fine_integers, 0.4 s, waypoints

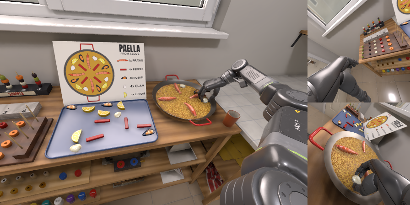R 376 -674 45, 0 0 -100, 70 71 0, 22, tips 15 28 125, 24 65 126, 6 65 125, -10 43 56, -22 42 51. L 443 399 241, 0 0 -100, -100 0 0, 96, tips 15 12 123, 21 -106 124, 4 -106 125, -13 -107 122, -28 -104 102. Base. Head -39 34. Camera 139 -56 480, 56 -52 -65, -62 -78 10
37621,-67406,4547,11937,29032,54,2215,1520,2782,12470,2388,6510,12564,615,6483,12536,-969,4322,5562,-2197,4185,5087,44270,39865,24132,22204,-22196,-8,9600,1507,1204,12307,2107,-10568,12422,401,-10622,12529,-1250,-10690,12154,-2810,-10438,10221,0,0,0,-6777,5861

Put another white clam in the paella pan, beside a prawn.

37601,-67442,4422,11944,29041,34,3317,1514,2123,12456,2398,7165,12561,616,7163,12532,-969,4222,5662,-2197,4085,5187,44288,39846,24123,22203,-22194,-14,9600,1507,1204,12307,2107,-10568,12423,401,-10622,12530,-1250,-10690,12154,-2810,-10438,10221,-17,-8,-1,-6748,5859
